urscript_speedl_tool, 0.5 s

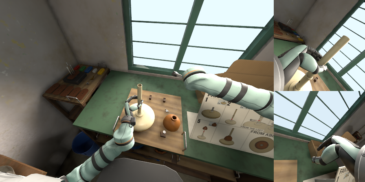R 289 376 404, 8 94 34, 75 -28 59, 15, tips 13 20 104, 13 58 105, 5 36 63. L 6 413 319, 73 2 68, 68 0 -73, 23, tips 13 -21 104, 17 -56 105, 4 -57 105. Base. Camera 639, -1 74 68, 100 1 0

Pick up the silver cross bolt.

speedl(in_tool([-0.001, -0.003, 0.003, 0.01, -0.01, 0.00]), a=5) # right
rq_move(210) # right
set_thumb([0.000, 0.002, 0.000]) # right
set_index([0.000, 0.000, 0.000]) # right
set_middle([0.000, 0.000, 0.000]) # right
speedl(in_tool([0.000, 0.000, -0.004, 0.00, 0.00, 0.00]), a=5) # left
rq_move(162) # left
set_thumb([0.000, 0.004, 0.000]) # left
set_index([0.002, -0.004, 0.000]) # left
set_middle([0.000, -0.006, 0.000]) # left
set_base([0.000, 0.000, 0.000])
